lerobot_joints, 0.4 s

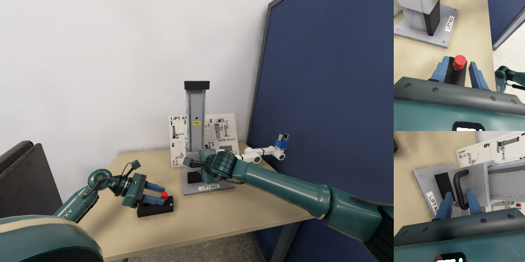R joints 84 -5 -88 80 -134 50 -34, 517 239 140, 53 61 -59, 48 36 80, 31. L joints -22 41 34 119 -84 74 -50, 375 333 67, 54 -67 -52, -77 -64 2, 44. Torso joints 256. Base. Head 28 22. Camera 112 43 482, 82 43 -38, 46 -89 0
{"right_j1.pos": 83.8, "right_j2.pos": -4.7, "right_j3.pos": -88.2, "right_j4.pos": 79.5, "right_j5.pos": -134.0, "right_j6.pos": 49.5, "right_j7.pos": -34.2, "right_grip.pos": 28, "left_j1.pos": -21.8, "left_j2.pos": 40.7, "left_j3.pos": 34.3, "left_j4.pos": 119.3, "left_j5.pos": -83.9, "left_j6.pos": 74.3, "left_j7.pos": -50.3, "left_grip.pos": 40, "t1.pos": 256.5, "forward.pos": 0.0, "left.pos": 0.0, "turn_left.pos": 0.0, "pan.pos": 27.5, "tilt.pos": 22.3}

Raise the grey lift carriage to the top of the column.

{"right_j1.pos": 83.2, "right_j2.pos": -5.7, "right_j3.pos": -88.5, "right_j4.pos": 77.3, "right_j5.pos": -134.1, "right_j6.pos": 48.4, "right_j7.pos": -34.9, "right_grip.pos": 28, "left_j1.pos": -21.0, "left_j2.pos": 40.5, "left_j3.pos": 32.6, "left_j4.pos": 119.2, "left_j5.pos": -85.0, "left_j6.pos": 73.2, "left_j7.pos": -50.1, "left_grip.pos": 40, "t1.pos": 256.5, "forward.pos": 0.0, "left.pos": 0.0, "turn_left.pos": 0.0, "pan.pos": 27.4, "tilt.pos": 22.3}
